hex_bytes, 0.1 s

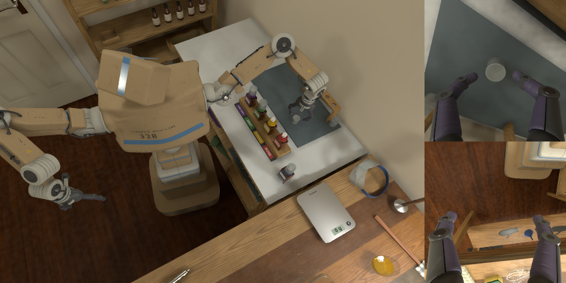R -522 959 191, 0 100 0, 97 0 25, 126, tips 0 -74 146, 0 74 147. L 436 1079 663, -1 100 0, -85 -1 53, 59, tips 0 38 146, 0 -38 147. Base. Camera 1145, -1 90 43, 100 1 0

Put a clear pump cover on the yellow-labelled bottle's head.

800800800800800800000800800800800800800800800800800800800881800800800800800800800800800
